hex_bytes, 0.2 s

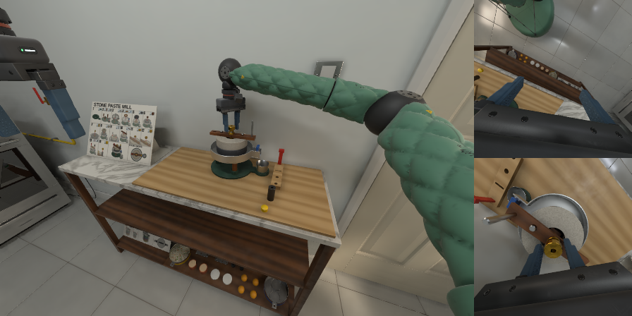R -23 234 649, 1 100 -1, -83 0 -56, 41. L -322 93 246, 0 100 0, -100 0 6, 110. Camera 446, 0 51 86, 100 0 0

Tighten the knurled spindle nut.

7FF8018007FD80E7B79FB801801800800800800000
